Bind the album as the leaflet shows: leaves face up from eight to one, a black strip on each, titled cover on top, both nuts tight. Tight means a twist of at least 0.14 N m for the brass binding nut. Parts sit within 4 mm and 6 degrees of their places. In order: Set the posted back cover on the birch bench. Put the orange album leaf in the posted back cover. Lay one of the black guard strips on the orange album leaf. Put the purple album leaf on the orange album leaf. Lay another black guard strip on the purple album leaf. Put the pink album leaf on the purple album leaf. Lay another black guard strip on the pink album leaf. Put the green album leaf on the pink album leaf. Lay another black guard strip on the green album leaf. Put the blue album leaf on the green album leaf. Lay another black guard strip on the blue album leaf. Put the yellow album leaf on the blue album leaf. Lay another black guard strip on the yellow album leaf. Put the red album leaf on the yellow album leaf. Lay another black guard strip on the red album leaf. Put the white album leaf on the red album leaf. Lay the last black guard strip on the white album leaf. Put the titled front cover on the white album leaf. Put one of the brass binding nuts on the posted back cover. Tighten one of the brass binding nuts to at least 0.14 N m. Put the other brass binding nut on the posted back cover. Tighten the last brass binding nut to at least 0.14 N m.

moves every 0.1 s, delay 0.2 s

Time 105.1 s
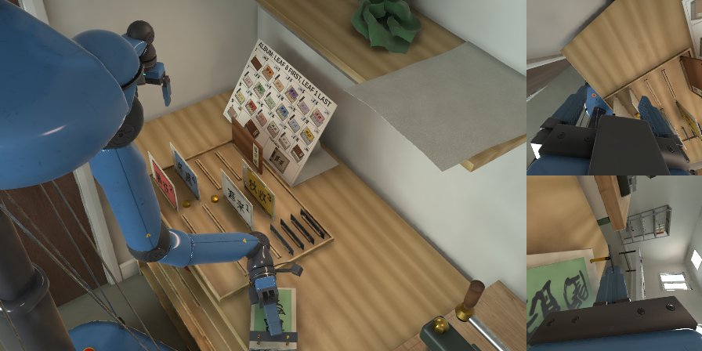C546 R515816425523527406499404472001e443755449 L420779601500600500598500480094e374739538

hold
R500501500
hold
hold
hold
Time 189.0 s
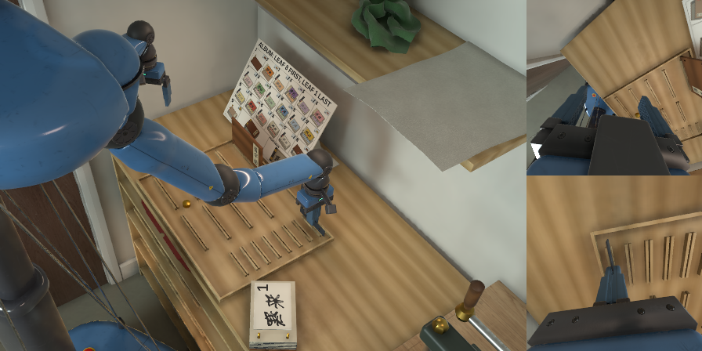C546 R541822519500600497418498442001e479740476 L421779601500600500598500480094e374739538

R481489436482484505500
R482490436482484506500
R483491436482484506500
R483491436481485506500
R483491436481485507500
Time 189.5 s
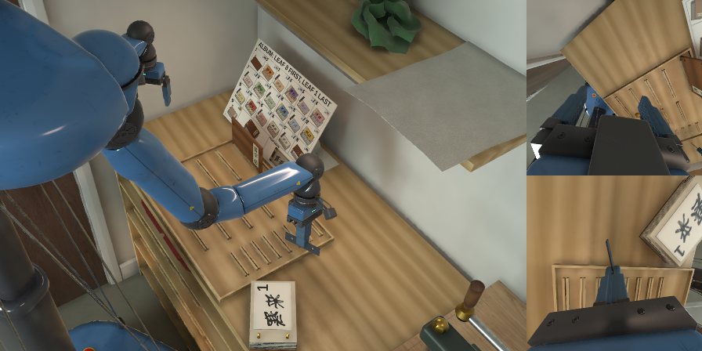C546 R532814489496595468439472426001e467749466 L420779601500600500598500480094e374739538

R483492435480485509500
R482493437479485510500
R482494441478486511500
R482495448477487512500
R483497455477488513500
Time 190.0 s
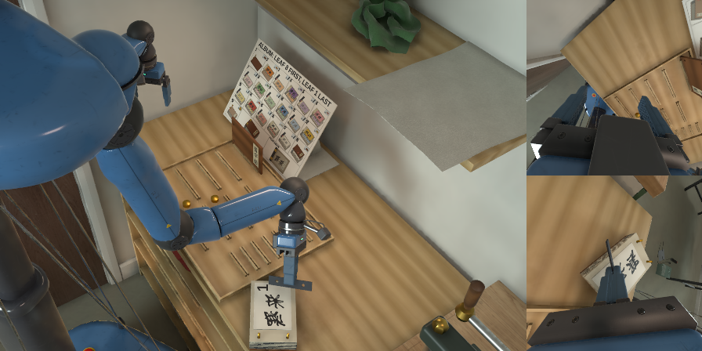C546 R522809454498577436467439428001e453754455 L420779601500600500598500480094e374739538

R485504465479490512500
R488510475483492510500
R493513486490495507500
R497513495
R499508499499500500500
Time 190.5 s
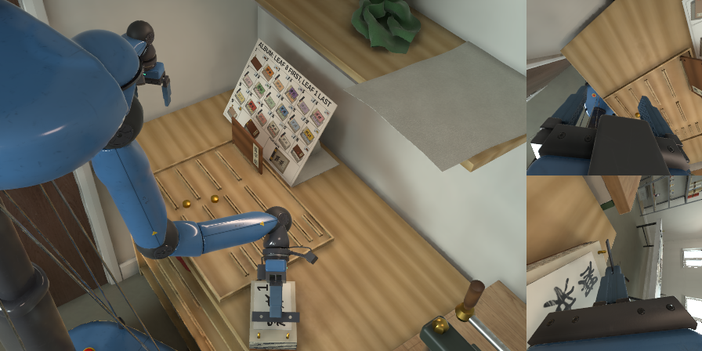C546 R514810432499547412497412453001e446755451 L420779601500600500598500480094e374739538

hold
R500500500
hold
hold
R500500495
R500500490500501501500
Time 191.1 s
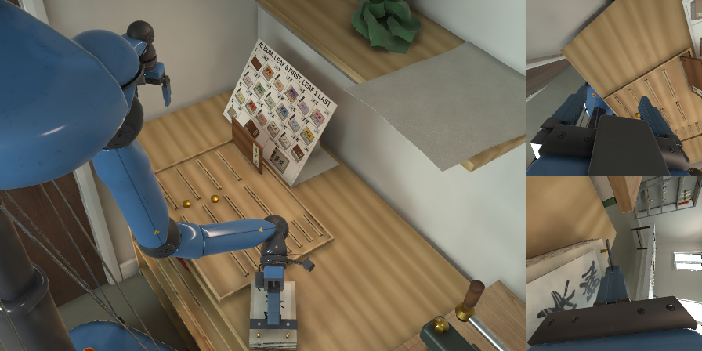C546 R513814431500544410499410456001e448755452 L420779601500600500598500480094e374739538

R500502488
R500503490
R500503494
R500503497
R500503499
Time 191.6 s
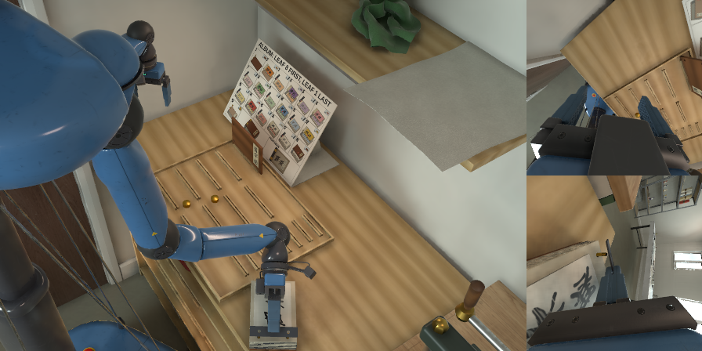C546 R513815426498544410500410456001e447755451 L420779601500600500598500480094e374739538

R500504500
R500504501
R500502502
R500501501
R500501500
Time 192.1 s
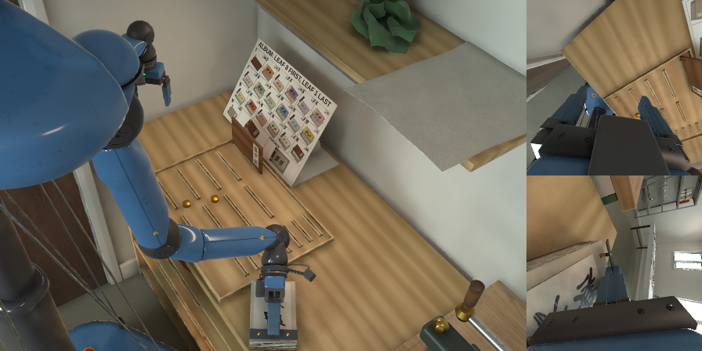C546 R513817426498544410500410456001e448755451 L420779601500600500598500480094e374739538

R500501500
hold
hold
R500500500500500500511
hold
hold
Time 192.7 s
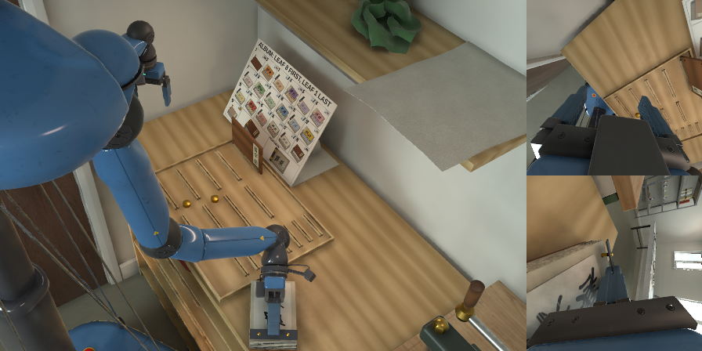C546 R513817426498544410500410456001e448755451 L420779601500600500598500480094e374739538

hold
R500499501
R500496510501501500500
R502492521502501499500
R511490536508504495500
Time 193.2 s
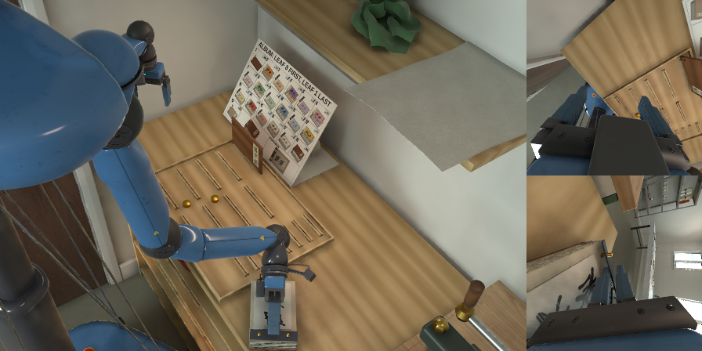C546 R513817427498544410500410456012e448755451 L420779600500600500598500480094e374739538

R519490548515507491500
R523492557519508489500
R522495561521509490500
R517498565522510491500
R510500567522511492500
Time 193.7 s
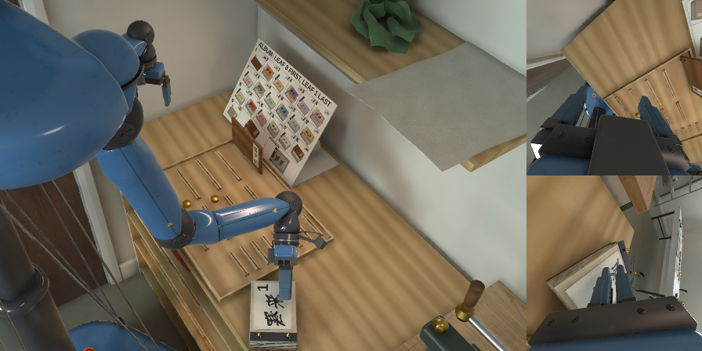C546 R521812452497564423482424437012e455753457 L420779601500600500598500480094e374739538

R503500568520511494500
R497499568519512496500
R492497568518513498500
R489494567517513499500
R487490566516513500500
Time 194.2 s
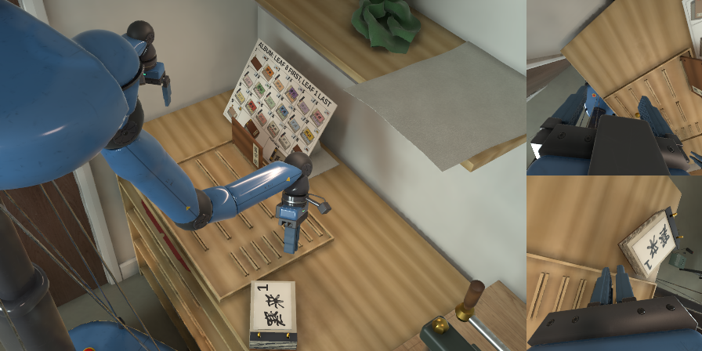C546 R524812489493588453459455421012e465749467 L420779601500600500598500480094e374739538

R485487566516513501500
R484485565515513501500
R484483564515513501500
R483481564515513502500
R483480564515513502500
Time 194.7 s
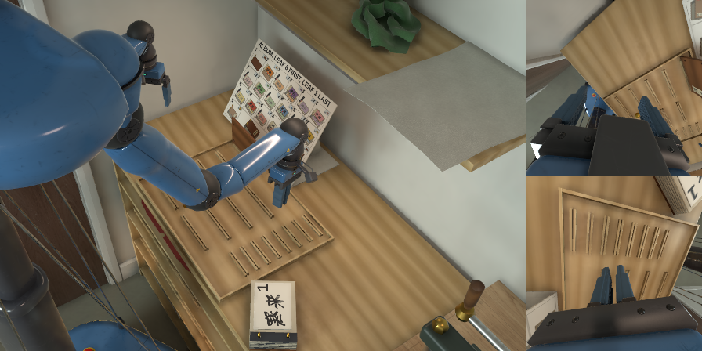C546 R517806525486597482440477423012e469745478 L420779601500600500598500480094e374739538

R484480564515513502500
R484481564516514503500
R484486562516514503500
R487492557515513503500
R490503540510509503500
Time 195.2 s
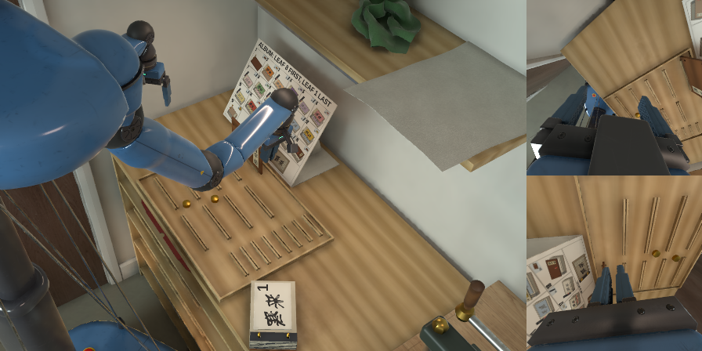C546 R508795561482597514423495436012e470739488 L420779601500600500598500480094e374739538

R494512521505504502500
R498509508503502500500
hold
R500500500
hold
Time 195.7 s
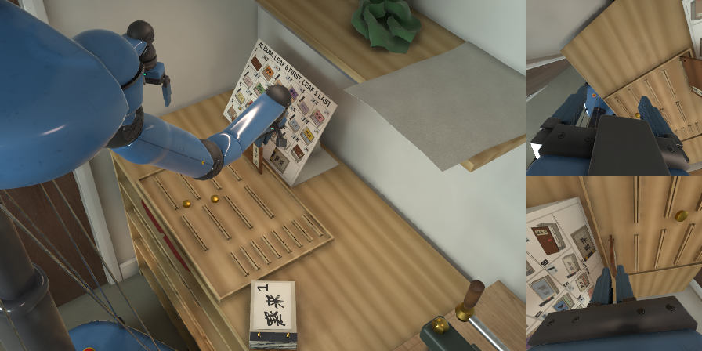C546 R504798576481594528417500445012e470736494 L420779601500600500598500480094e374739538

hold
hold
R500500499500500500510
R500500499
hold
hold
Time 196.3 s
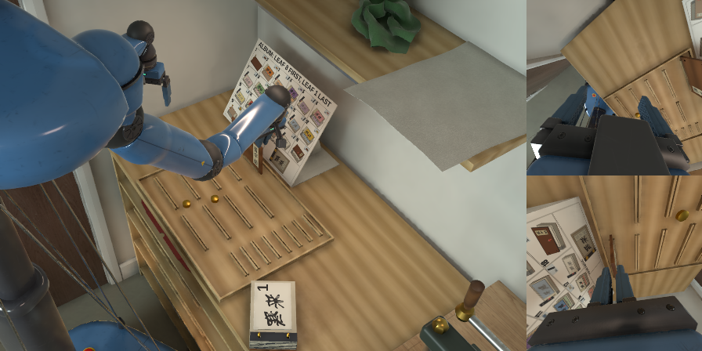C546 R504798576482594529416500445012e470736493 L420779601500600500598500480094e374739538

hold
hold
R499505502
R497514504
R495522506
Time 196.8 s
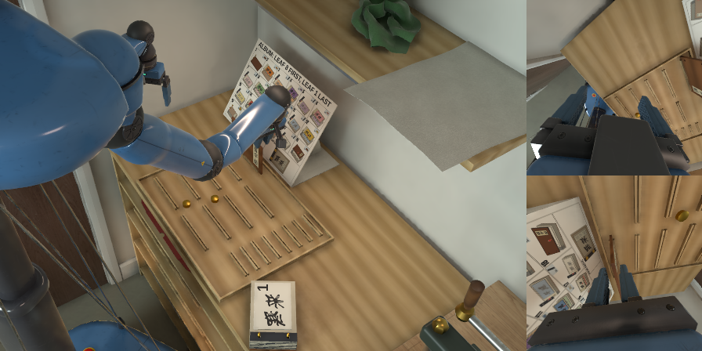C546 R504798576482594529416500445022e470736493 L420779601500600500598500480094e374739538

R495527509
R495527509500500500500
R495524508
R496516505
R499506502
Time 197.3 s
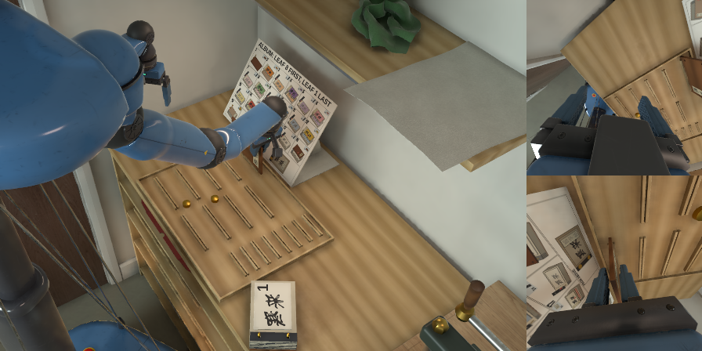C546 R501811580481594528417500445022e471732499 L420779601500600500598500480094e374739538

R500501500
hold
hold
R500499500500500500478
hold
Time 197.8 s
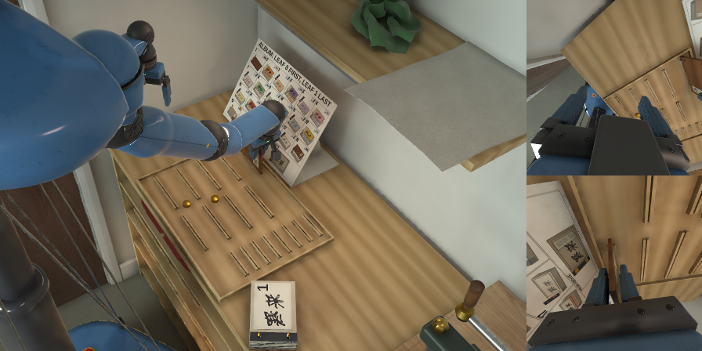C546 R501814581481594529417500445022e472729502 L420779600500600500598500480094e374739538

hold
hold
hold
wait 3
R500493499
R500484499
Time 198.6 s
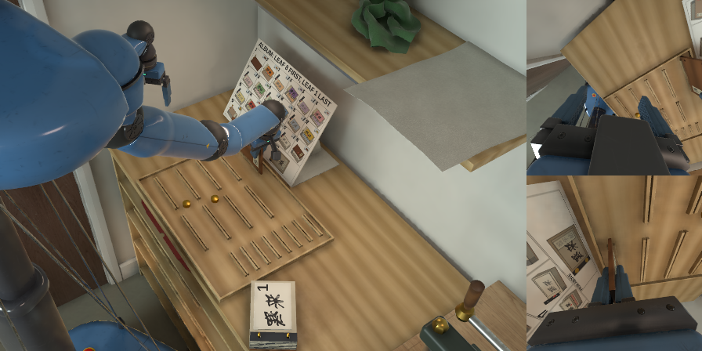C546 R501814581481594528417500445011e472729502 L420779601500600500598500480094e374739538

R500471496498497499500
R501462490496494496500
R504466479491488492500
R507476467486483489500
R510484462484481487500
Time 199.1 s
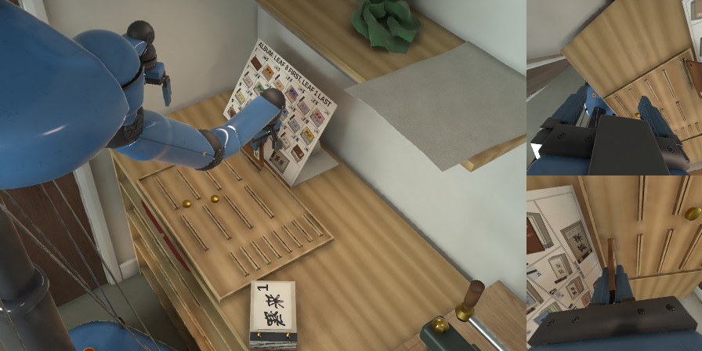C546 R501803579483595525419501441011e469734497 L421779601500600500598500480094e374739538

R513488460483480487500
R515490459482481487500
R516491458482481487500
R517493457481481487500
R518493457481482487500
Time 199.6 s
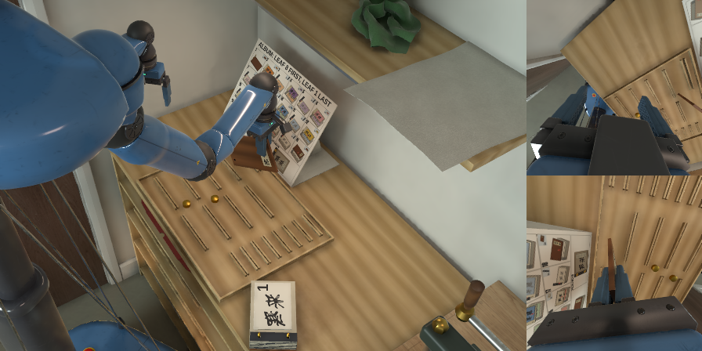C546 R507793559503600493444496417011e465738494 L420779601500600500598500480094e374739538

R517494456480482487500
R517495456480483488500
R515495455479484488500
R512495453478484489500
R508496452476485490500
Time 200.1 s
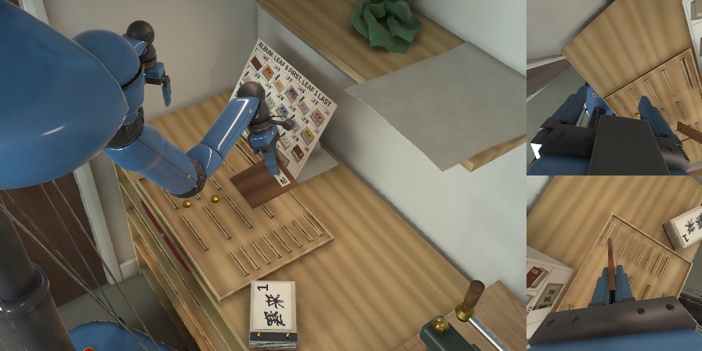C546 R516790535533587465471474408011e459745485 L420779601500600500598500480094e374739538

R506497451476486490500
R503499451476486490500
R500502451475486491500
R498505450475486492500
R496508451476486492500
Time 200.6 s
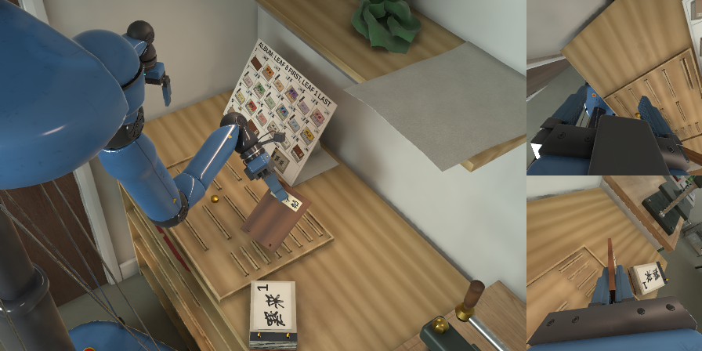C546 R521788508561558446488440421011e449752469 L420779601500600500598500480094e374739538

R494513451476485493500
R492517452476485494500
R489520454477484495500
R487523458478484497500
R486526465479486498500
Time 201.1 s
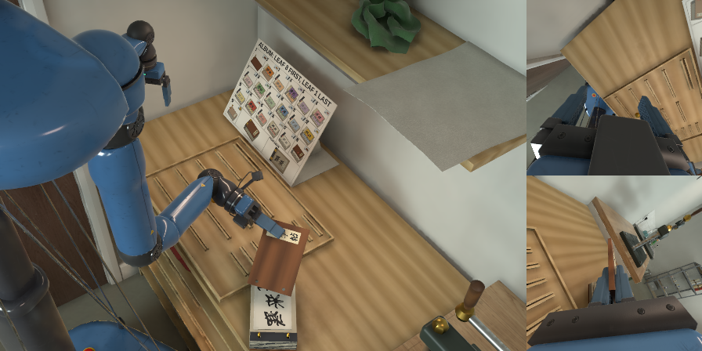C546 R518794481582522447496411455011e436756444 L420779601500600500598500480094e374739538

R488527473482488499500
R493523485490492500500
R497516495497497500500
R499508499499500500500
hold
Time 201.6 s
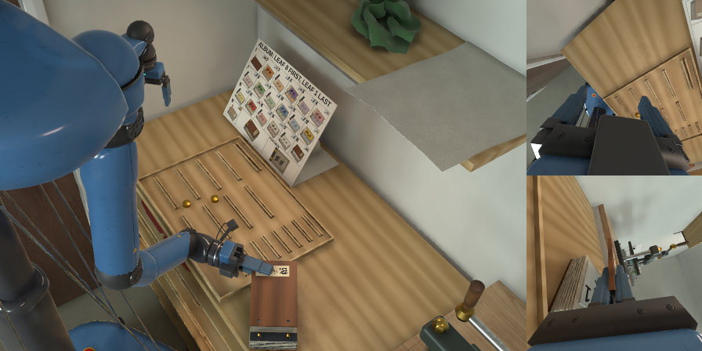C546 R511808464594504465500401487011e430754430 L420779600500600500598500480094e374739538

R500500500
hold
hold
R501499495500501500500
R501499490
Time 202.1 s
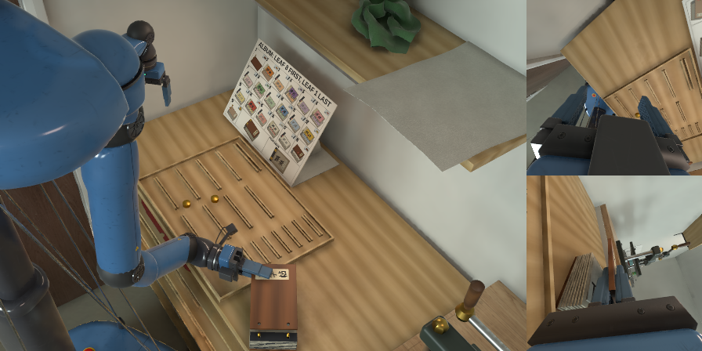C546 R511810464594504465500401488011e430754431 L420779601500600500598500480094e374739538

R500500489499501500500
R500501490
R500501493
R500501497
R500502499
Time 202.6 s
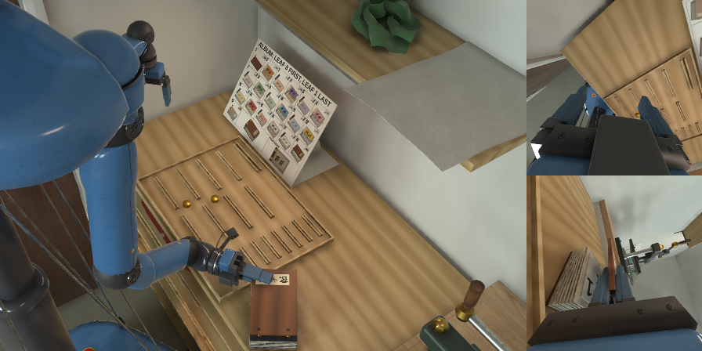C546 R512810459593504464500401488011e428753430 L420779601500600500598500480094e374739538

R500502500
R500502501
R500502501
R500502500
R499502500
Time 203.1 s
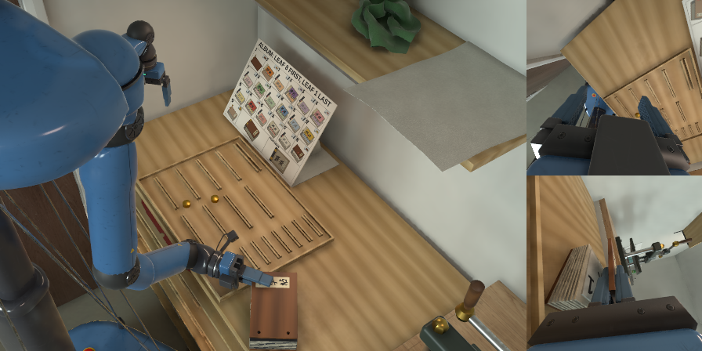C546 R512812459593504464500401488011e428754430 L420779601500600500598500480094e374739538

R499502500
hold
hold
hold
hold
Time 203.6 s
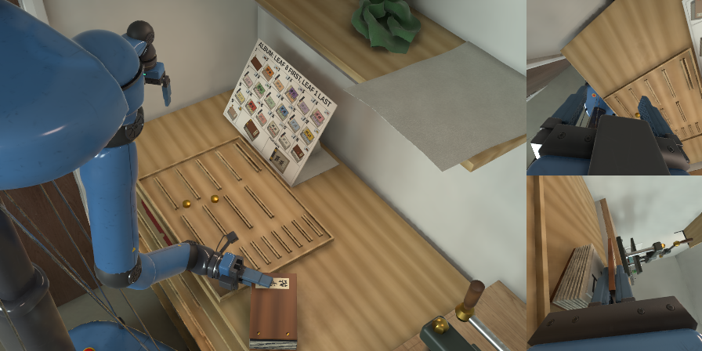C546 R512813459593504464500401488011e429754431 L420779601500600500598500480094e374739538

R500502500
R501504500
hold
hold
hold
R499500499501500500510
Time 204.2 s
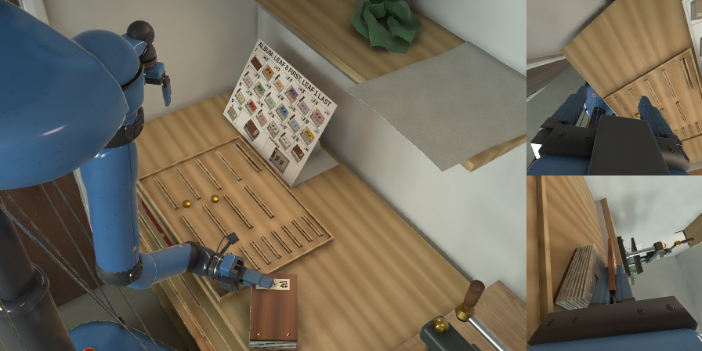C546 R512814459593504464500401488011e429754432 L420779601500600500598500480094e374739538

R499500499501500500505
R500500500
hold
hold
hold
R495499502
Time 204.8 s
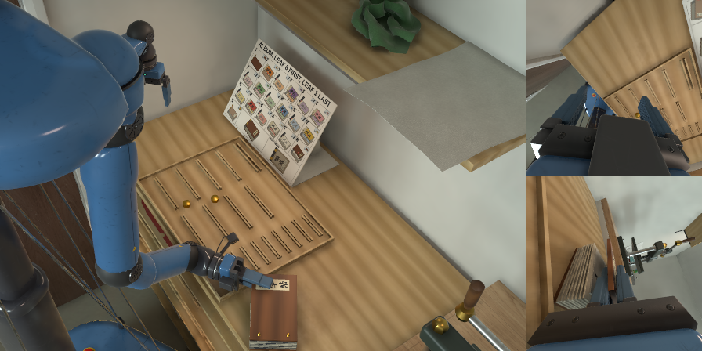C546 R512814459593504464500401487016e429754432 L420779601500600500598500480094e374739538

R486499505
R475499510
R465498515501500501500
R460499520503501503500
R457502529507503508500
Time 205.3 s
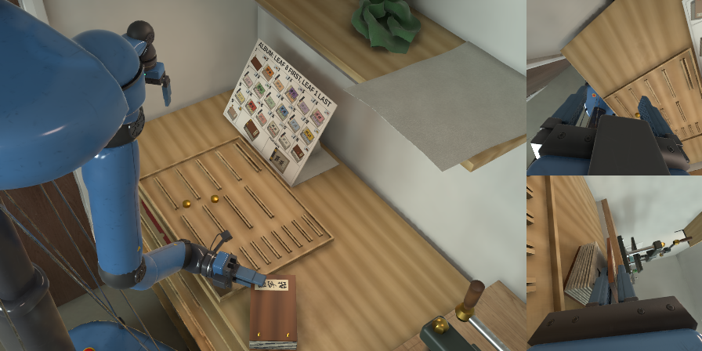C546 R506814461593504464500401488016e432754430 L420779601500600500598500480094e374739538

R458504539511505513500
R463507543514506518500
R469508545516507520500
R475506546516509520500
R480504547516510521500
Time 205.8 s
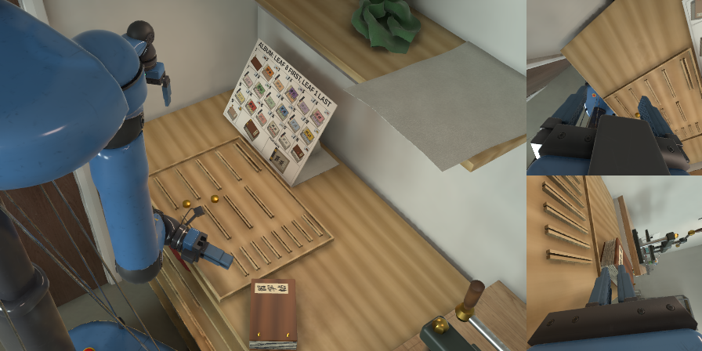C546 R483816479588528462517406471016e439755436 L420779601500600500598500480094e374739538

R484502547516510521500
R487499548516510520500
R491498548516510520500
R493497548516510520500
R495497547516509520500
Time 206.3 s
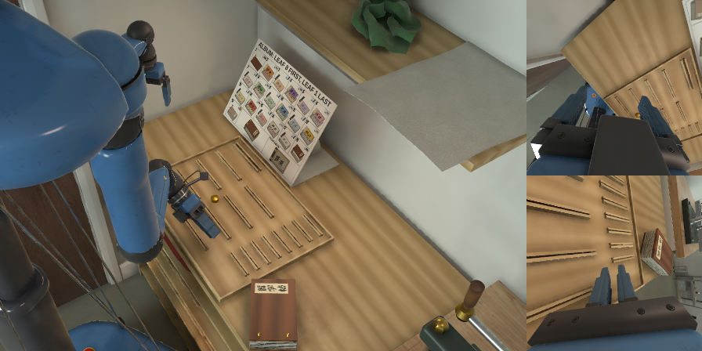C546 R473817505562569463541431440016e438756450 L420779601500600500598500480094e374739538

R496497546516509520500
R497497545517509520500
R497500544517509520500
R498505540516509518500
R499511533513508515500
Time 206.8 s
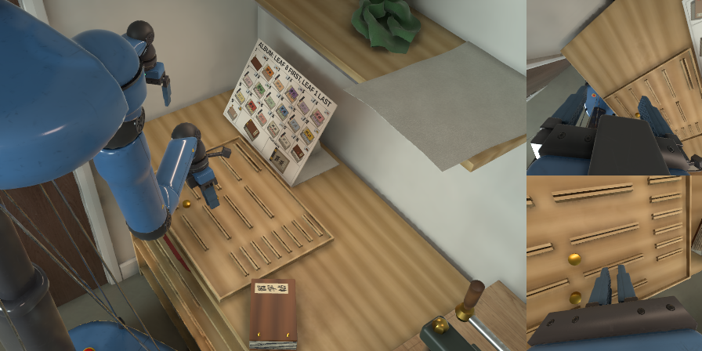C546 R470816532524595481546472416016e441754464 L420779601500600500598500480094e374739538

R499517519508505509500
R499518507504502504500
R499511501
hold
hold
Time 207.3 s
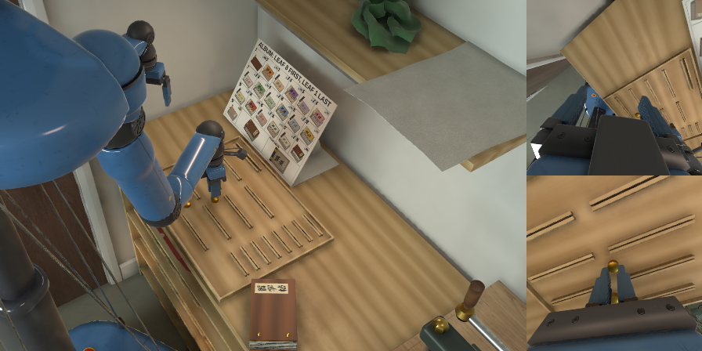C546 R470823546500600500539500408016e446752471 L421779601500600500598500480094e374739538

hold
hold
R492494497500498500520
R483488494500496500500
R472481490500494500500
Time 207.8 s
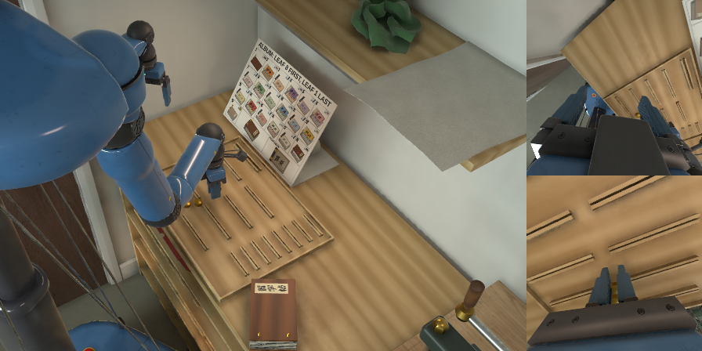C546 R470824546500600500539500408016e446752471 L420779601500600500598500480094e374739538

R463478487499492500500
R462492490500491500500
R467510494500491500500
R480519497
R494520500500498501500
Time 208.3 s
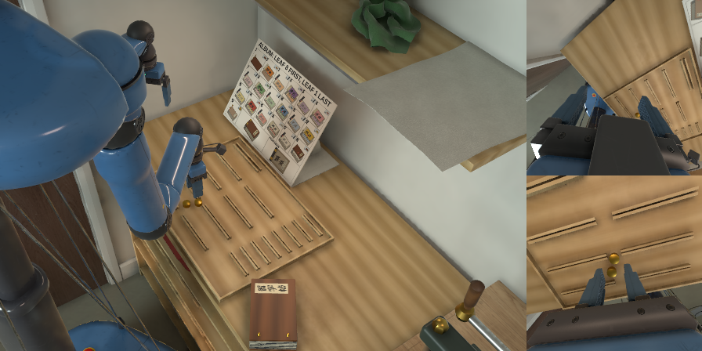C546 R454816542500600500551500414036e441754463 L420779600500600500598500480094e374739538

R500513500
hold
hold
hold
hold
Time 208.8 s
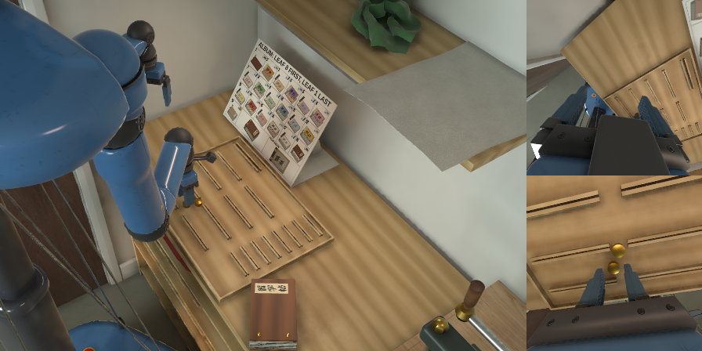C546 R449824541500600500555500417036e440754462 L421779601500600500598500480094e374739538

hold
hold
R499506501
R499513501
R499514500500500499500
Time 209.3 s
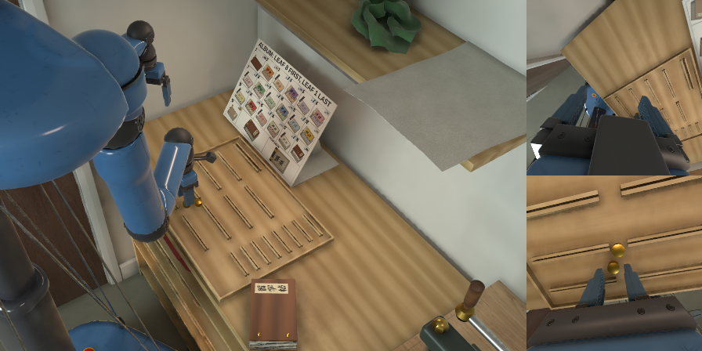C546 R449824541500600500555500416036e440754462 L420779601500600500598500480094e374739538

R499513500
R500508500
R500502500
hold
hold
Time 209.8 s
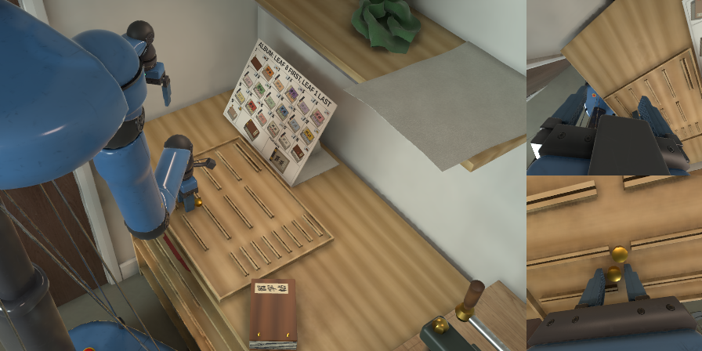C546 R448830541501600500555499416036e440754464 L420779601500600500598500480094e374739538

R500499500500500500464
hold
hold
R500500500
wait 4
R500488500
R500476500
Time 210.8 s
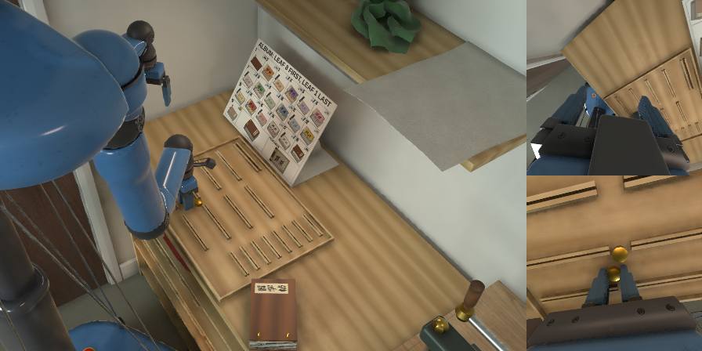C546 R448830541501600500555499416023e440754464 L420779601500600500598500480094e374739538

R500472499
R500474499
R500484500
R500495500
hold
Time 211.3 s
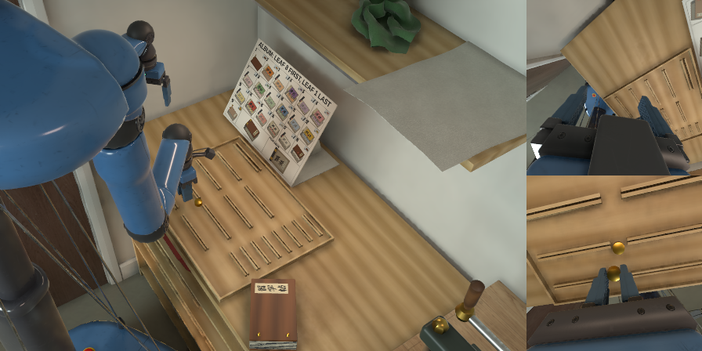C546 R448819541501600500555500416023e440754462 L420779601500600500598500480094e374739538

hold
B502504501
B508514501
B514524500
B516527500
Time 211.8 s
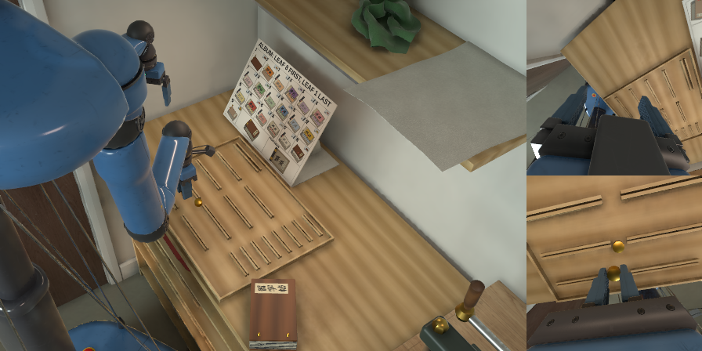C546 R448818541500600500555500416023e439754462 L420779601500600500598500480094e373739539

B512521501
hold
hold
hold
hold
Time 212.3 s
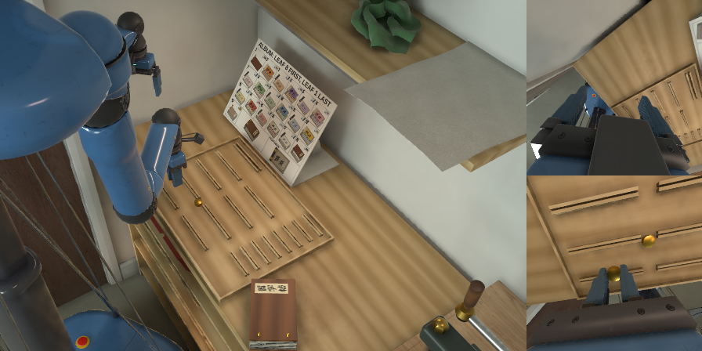C546 R440818554501600499555498417023e432754473 L411780614501600499598499480094e366739549

hold
hold
hold
hold
hold
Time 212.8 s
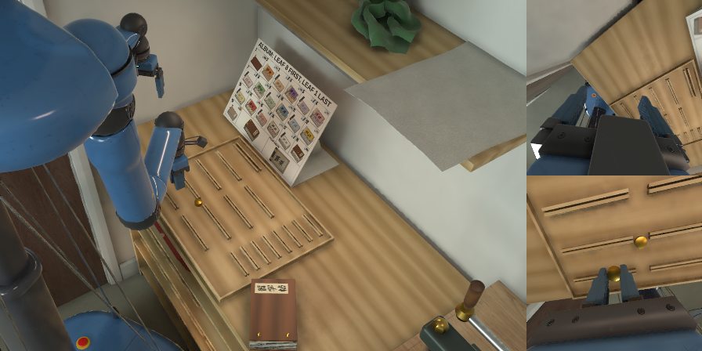C546 R442818551500600500555500417023e433754472 L414778610500600500598500480094e367739548

hold
R504490496500501500500 B500500500
R507483494499504500500
R520486483498512501500
R535492470497520502500
